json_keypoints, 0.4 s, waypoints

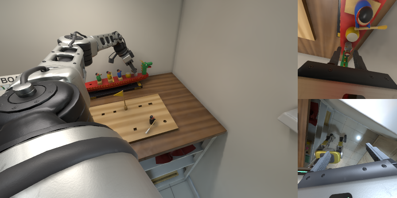R 280 -210 404, 0 0 -100, 30 -95 0, 110. L 446 669 124, 40 -11 -91, 29 96 1, 38. Base. Head 52 42. Camera 92 66 481, 46 59 -66, 78 -62 0
{"right": {"points": [279.8, -209.9, 524.4, 260.5, -148.1, 404.3, 299.2, -272.2, 404.5]}, "left": {"points": [397.7, 682.8, 233.0, 454.2, 696.8, 124.2, 437.6, 641.6, 123.7]}, "base": [0.0, 0.0, 0.000], "head": [0.900, 0.726]}

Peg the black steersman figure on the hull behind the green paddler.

{"right": {"points": [279.6, -210.0, 524.4, 260.3, -148.2, 404.3, 299.0, -272.2, 404.6]}, "left": {"points": [375.7, 624.8, 261.9, 429.1, 638.9, 151.6, 403.8, 587.3, 147.8]}}
